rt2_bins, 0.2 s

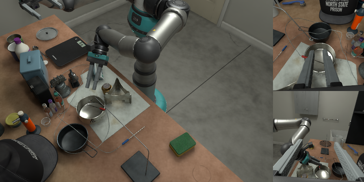R 442 -82 412, -12 99 -7, 99 12 -2, 80. L 438 119 157, 67 39 -63, 50 -87 -1, 20. Camera 695 681 878, -42 -46 -79, -75 66 1

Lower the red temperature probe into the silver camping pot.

1 128 128 128 128 128 128 0 128 128 128 128 128 128 192
